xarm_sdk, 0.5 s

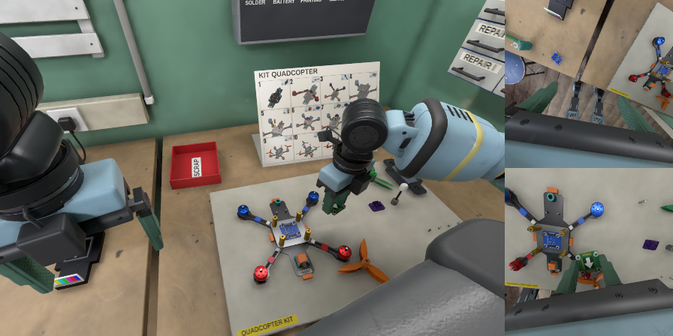R 398 -350 936, 0 0 -100, 18 -98 0, 38. L 360 68 1097, 0 0 -100, 0 -100 0, 110. Base. Head -25 43. Camera 164 -35 1368, 66 -31 -68, -42 -91 0
right.set_servo_cartesian([398.0, -350.4, 935.8, 179.8, 0.0, 10.5])
right.set_gripper_position(295)
left.set_servo_cartesian([359.6, 67.8, 1096.9, -180.0, -0.1, 0.1])
left.set_gripper_position(850)
base.move(0.0, 0.0, 0.0)
head.move(-24.9, 43.1)

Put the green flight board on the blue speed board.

right.set_servo_cartesian([422.0, -261.1, 895.5, 180.4, -0.2, -9.5])
right.set_gripper_position(218)
left.set_servo_cartesian([359.5, 67.9, 1096.9, -180.0, -0.1, 0.1])
base.move(0.1, 0.0, 0.0)
